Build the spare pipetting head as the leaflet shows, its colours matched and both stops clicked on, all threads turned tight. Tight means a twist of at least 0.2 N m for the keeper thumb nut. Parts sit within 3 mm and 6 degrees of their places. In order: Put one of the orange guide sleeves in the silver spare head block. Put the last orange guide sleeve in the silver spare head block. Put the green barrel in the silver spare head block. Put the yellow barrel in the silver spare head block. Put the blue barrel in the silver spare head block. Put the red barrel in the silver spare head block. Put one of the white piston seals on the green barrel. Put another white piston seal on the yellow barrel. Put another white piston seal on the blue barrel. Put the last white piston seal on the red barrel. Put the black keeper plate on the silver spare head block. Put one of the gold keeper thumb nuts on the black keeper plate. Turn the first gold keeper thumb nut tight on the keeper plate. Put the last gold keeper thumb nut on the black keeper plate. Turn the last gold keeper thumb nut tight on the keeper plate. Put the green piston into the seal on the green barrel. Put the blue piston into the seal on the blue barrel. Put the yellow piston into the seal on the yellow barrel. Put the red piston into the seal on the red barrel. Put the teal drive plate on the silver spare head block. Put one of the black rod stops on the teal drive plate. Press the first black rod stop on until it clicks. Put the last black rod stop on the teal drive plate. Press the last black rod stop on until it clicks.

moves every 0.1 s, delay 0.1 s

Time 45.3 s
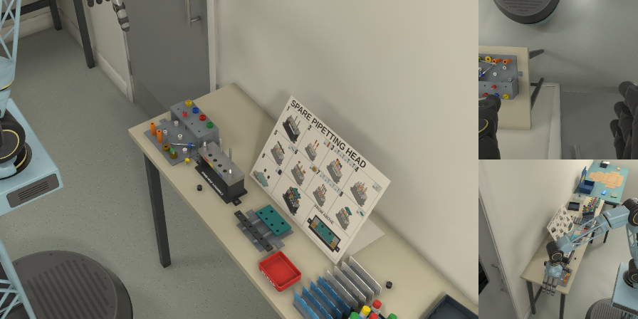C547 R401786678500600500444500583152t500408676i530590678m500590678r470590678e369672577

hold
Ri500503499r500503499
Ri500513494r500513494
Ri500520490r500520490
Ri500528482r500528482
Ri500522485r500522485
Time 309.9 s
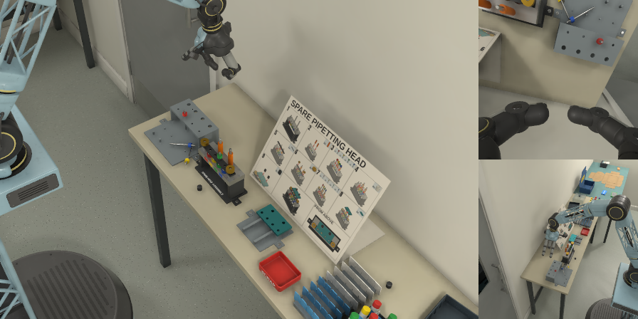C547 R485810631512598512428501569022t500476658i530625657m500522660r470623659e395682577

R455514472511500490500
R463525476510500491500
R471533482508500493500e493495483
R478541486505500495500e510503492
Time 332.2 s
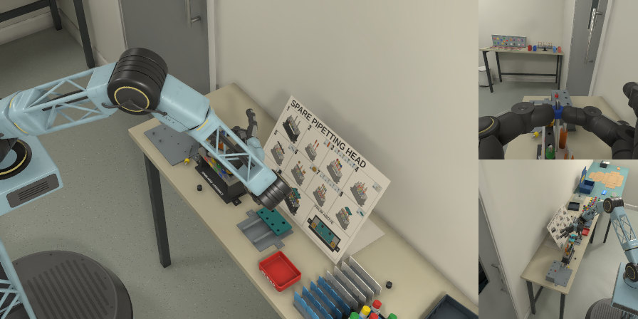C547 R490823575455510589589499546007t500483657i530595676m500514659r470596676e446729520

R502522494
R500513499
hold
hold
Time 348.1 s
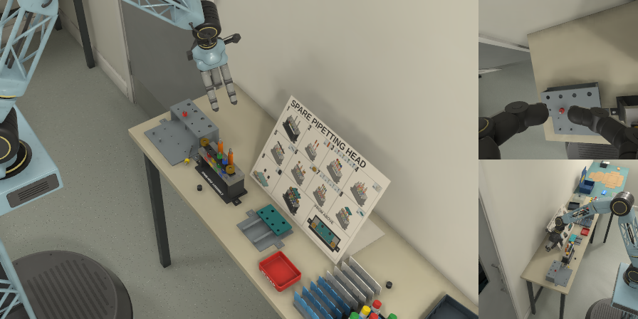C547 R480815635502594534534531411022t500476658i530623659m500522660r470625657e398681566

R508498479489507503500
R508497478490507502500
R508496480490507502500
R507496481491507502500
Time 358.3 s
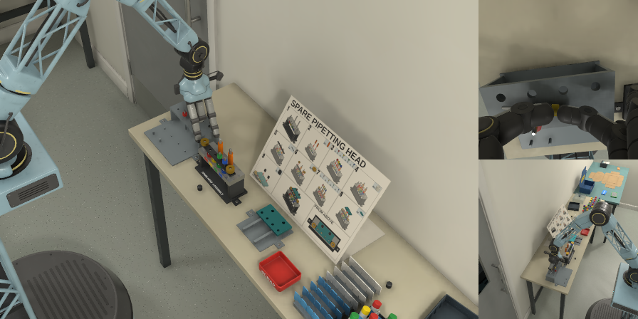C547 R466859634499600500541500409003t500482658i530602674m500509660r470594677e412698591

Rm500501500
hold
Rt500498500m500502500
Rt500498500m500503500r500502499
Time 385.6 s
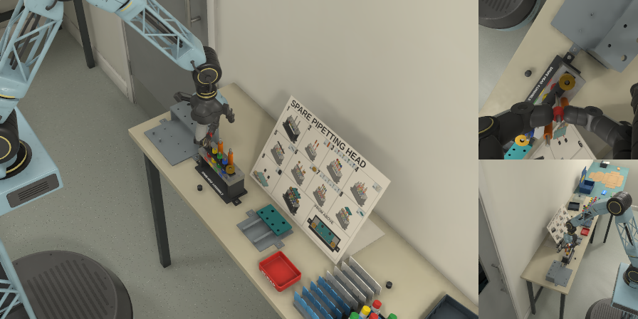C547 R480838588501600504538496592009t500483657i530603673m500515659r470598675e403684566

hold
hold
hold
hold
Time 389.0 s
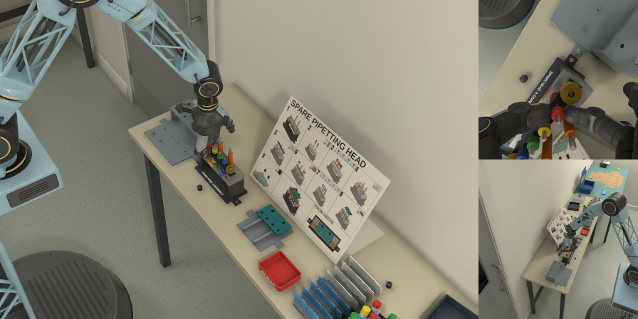C547 R480849588500600505538495592017t500478657i530597675m500519660r470600675e411689567

R503477497t500488502i500516489m500512501r500517488
R506473493500499500500t500489506i500514489m500511505r500512491
R510475488500495500500t500489511i500511491m500511510r500508494
R515478484500491500500t500488515m500511514
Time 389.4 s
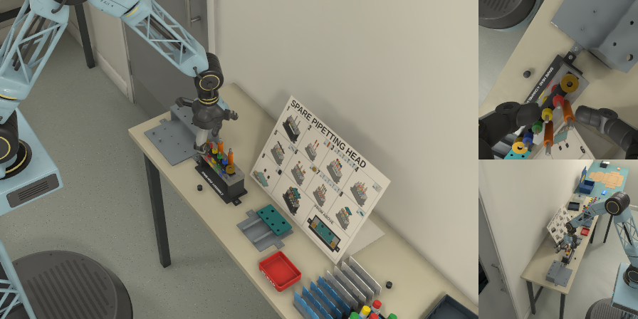C547 R481841587500600505538495593045t500465659i530617663m500533661r470621661e406685565

R519486481500488500500t500488513i500504497m500511513r500502498
R521492479499486500500t500488508m500510508
R522497478499486500500t500489504m500510504
R522499477499486499500t500489501m500510501
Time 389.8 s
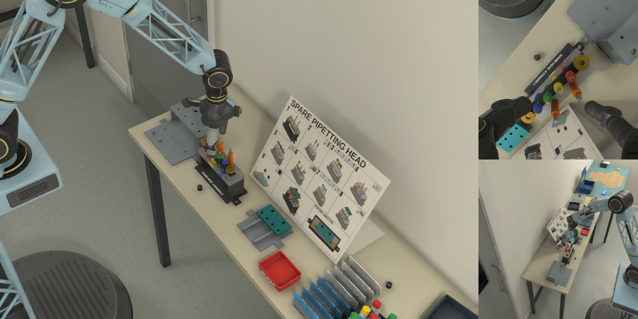C547 R487834580500600505523495597075t500450675i530625657m500548677r470624657e406685559

R522500477500487499500t500489500m500511501
R522500477500487499500t500489499m500512500
R522500477500487500500t500489499m500512500
R522500477499487500500t500493500
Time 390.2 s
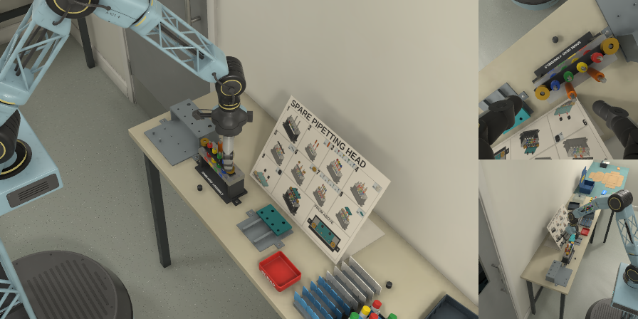C547 R496834571500600504504496600101t500436676i530625657m500561678r470625657e412688553

R521500477499488499500m500504500
R521500478499488499500t500498500
R522500477500487499500
R522500477500487500500
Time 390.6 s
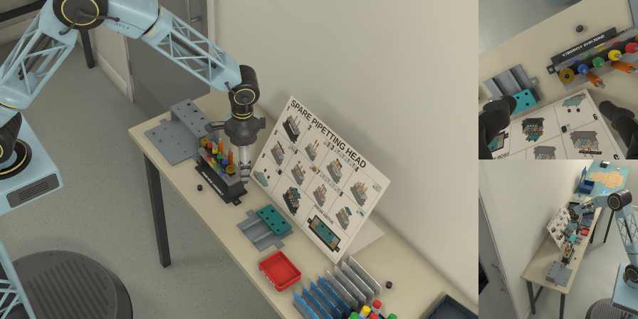C547 R504834561499600503486497599115t500430676i530625657m500568678r470625657e417691548

R522501477500487500500
R522501478499487499500e513511490
R522504478499486499500e513512490
R521507479499485499500
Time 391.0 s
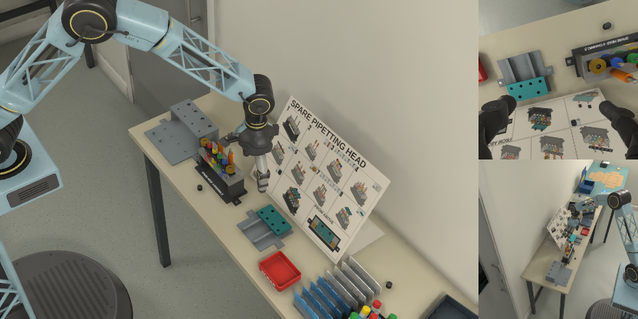C547 R513834552499600503468497595115t500430676i530625657m500568678r470625657e422696542

R520512479499484499500
R519515480500484499500
R516519483500488499500
R514522484500493499500
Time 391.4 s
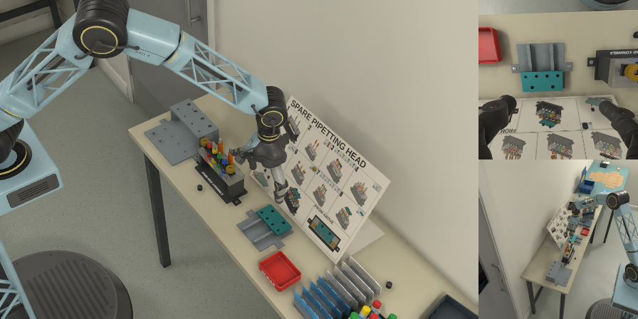C547 R521838544499600502448498585116t500429676i530625657m500568678r470625657e428702536

R511526488
R509528491
R506530494
R504531496
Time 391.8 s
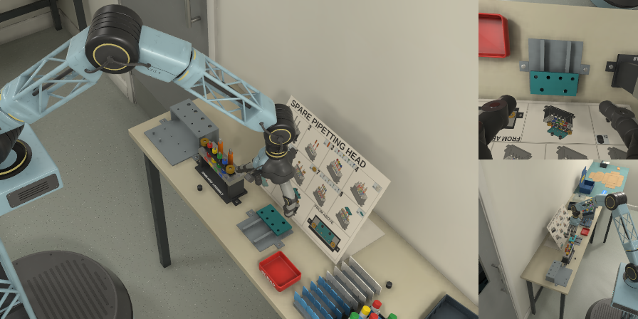C547 R526848538499600502443498582116t500429676i530625657m500568678r470625657e435709533

R502531498
R501530500
R500527501
R500521501
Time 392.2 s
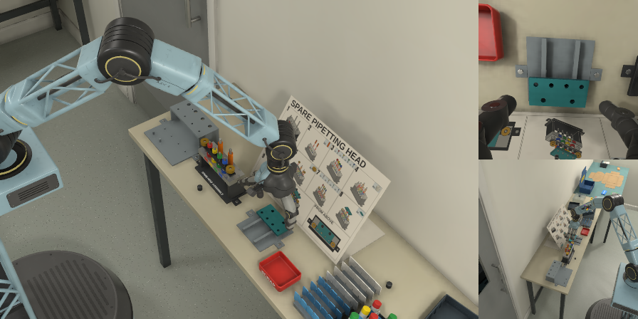C547 R527861537499600502443498582116t500429676i530625657m500568678r470625657e440716532

R499513500
hold
hold
R500499500
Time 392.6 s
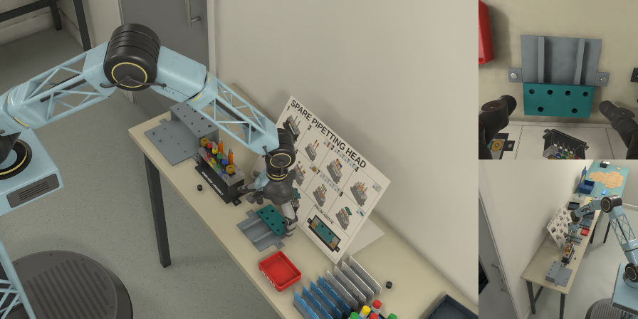C547 R527867537499600502443498582116t500429676i530625657m500568678r470625657e442720532

hold
R501503501
R501508502
R502513502
R501513501
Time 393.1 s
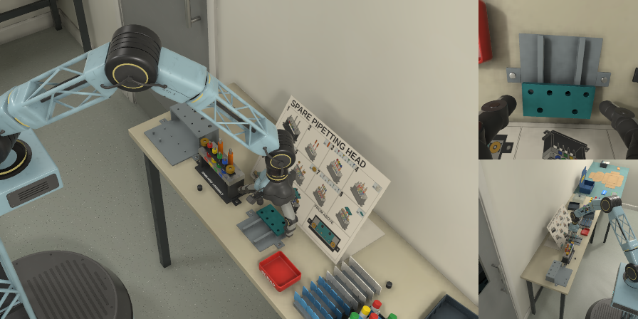C547 R527869538499600502443498582116t500429676i530625657m500568678r470625657e443720532

R500509500
R500504500
hold
hold
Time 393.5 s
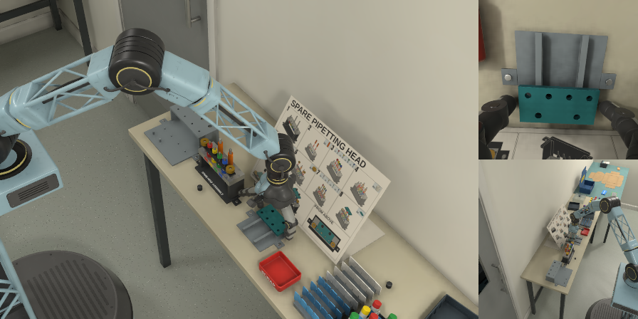C547 R528872538499600502443498582116t500429676i530625657m500568678r470625657e445723532

hold
Rt500504500m500497500
Rt500506500m500496500
Rm500496500
Rt500503500m500495500
Rm500495500
Rt500501500m500495500
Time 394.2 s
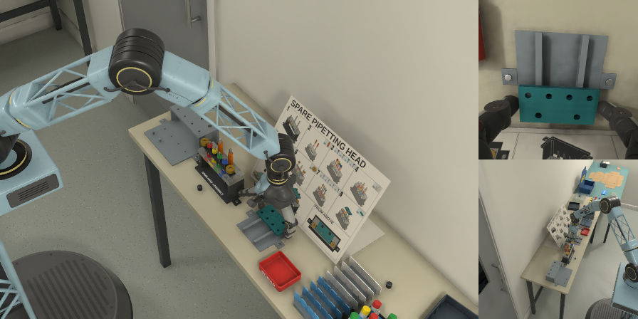C547 R528872538499600502443498582106t500434676i530625657m500563678r470625657e445723532

Rt500502500m500500499
Rt500499500m500499500
R500500500500501501500t500507500i500496503m500487500r500497503
Rt500515500i500493506m500474499r500493506
R500500500500500500500t500521500i500493506m500467497r500493506
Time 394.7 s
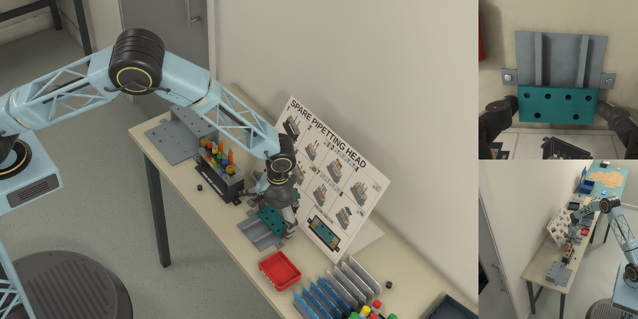C547 R528872538499600502443498582102t500435676i530623658m500560678r470624658e445723532

Rt500521500i500492506m500469497r500492506
R499497500t500524499i500492506m500467496r500492506
R500494500i500492506r500492506
R500485500i500492505r500492505
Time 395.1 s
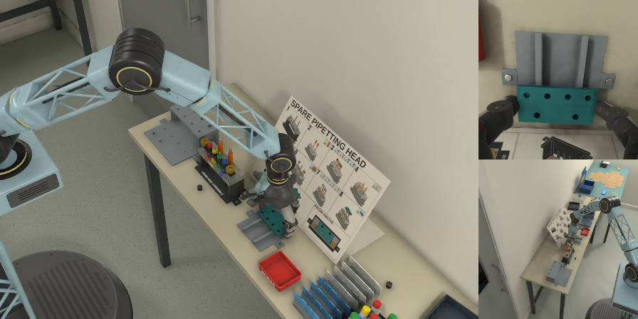C547 R528872538499600502443498582100t500436676i530614666m500559678r470614666e445723532

R500475500t500523499i500492505r500492505
R500461500i500492505r500492505
R499450500i500492505r500492505
R499443502i500492504e478470506
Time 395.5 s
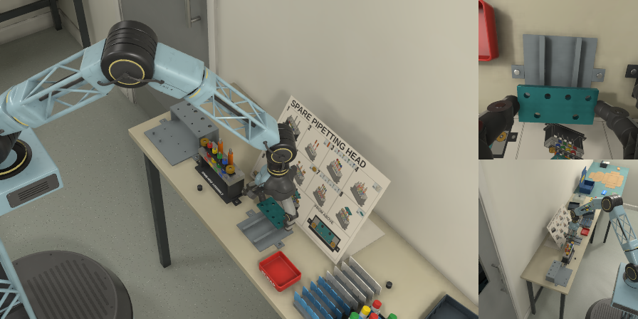C547 R528860538499600502443498582100t500436676i530604672m500559678r470605672e441718532

R495442505e476470508
R488447514e474470510
R478456524i500496501e472469511
R469467534
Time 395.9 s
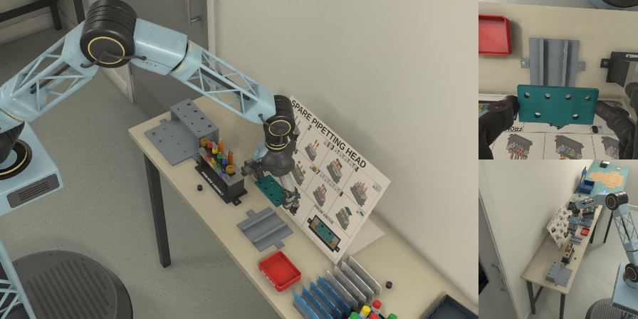C547 R525839541500600502443498582099t500437676i530597675m500559678r470600675e431705534

R464479540
R461489542
R461496542500499501500
R460499543
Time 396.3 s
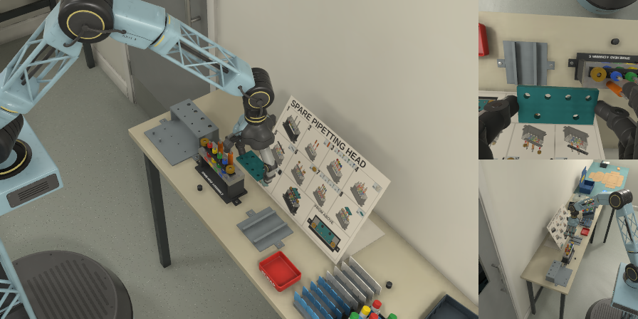C547 R510831557500600502443499582100t500436676i530594676m500559678r470600675e420694541

R460500544500499500500
R460501543
R463503541
R471507532
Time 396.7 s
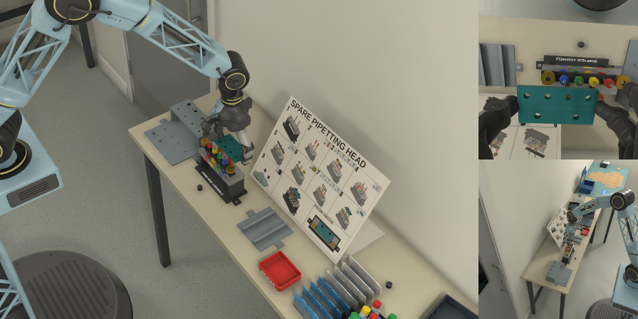C547 R495831575500600501442499582100t500436676i530594676m500559678r470600675e412687549

R482513520
R492513509
hold
hold
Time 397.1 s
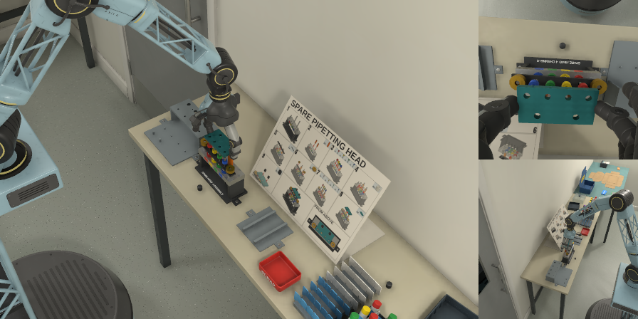C547 R488836582500600501442499582100t500436676i530594676m500559678r470600675e410686553

R500499499
hold
R500501500
R500502500501500501500
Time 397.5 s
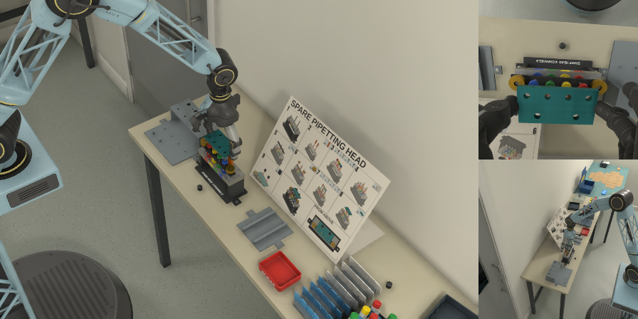C547 R488836582500600501442499582100t500436676i530594676m500559678r470600675e410687553

R500505501
R501507500501500501500
R500508501
R500507500
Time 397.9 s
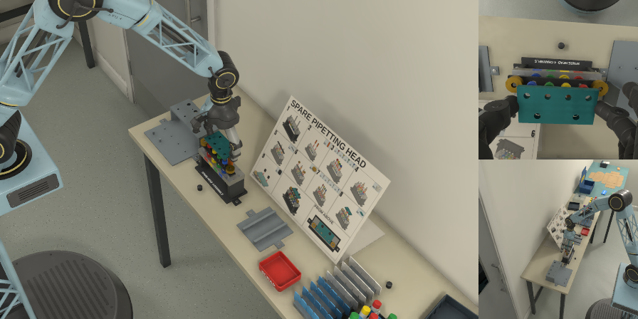C547 R488838582498600503442497582100t500436676i530594676m500559678r470600675e412688553

R499507500
R500507500
R500506500
R500504500
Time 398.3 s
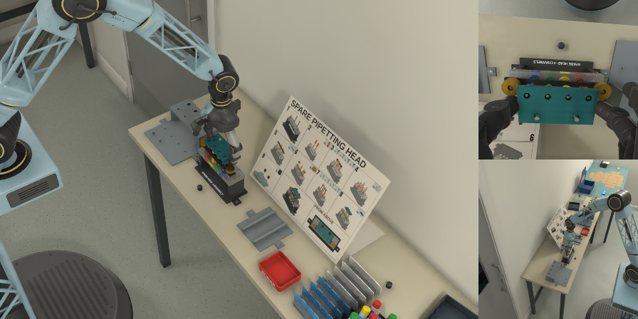C547 R488841582498600503442497582100t500436676i530594676m500559678r470600675e414689553

hold
hold
Rt500517500m500475498
Rt500506500m500491500
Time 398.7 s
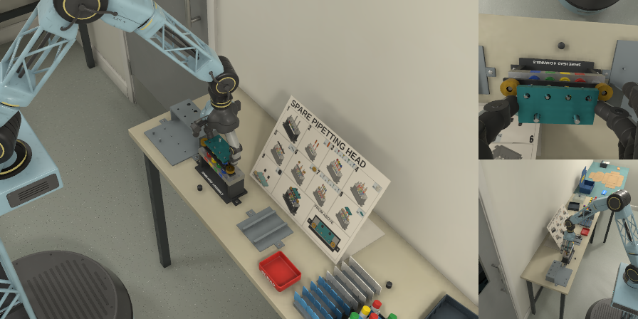C547 R488842582498600503442497582100t500436676i530594676m500559678r470600675e414690553

Rt500499500m500500501
Rm500501500
R500499500t500499500
R500495500m500500499
R500489500t500498501i500504498m500501500r500503498
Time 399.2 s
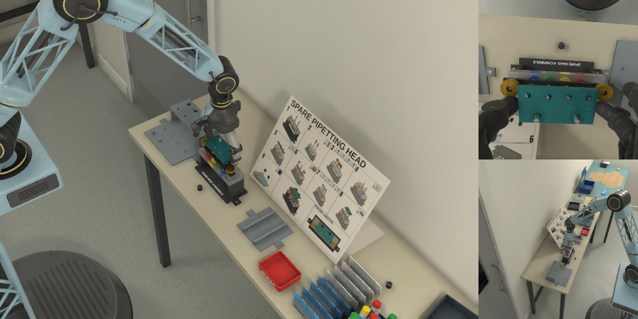C547 R488842582498600503442497582104t500434676i530594676m500562678r470600675e414689553

R500485500
R500485500t500497500i500508496r500507496
R500490500t500496500i500514493m500504500r500514491
Rt500496500i500520488m500505500r500515490
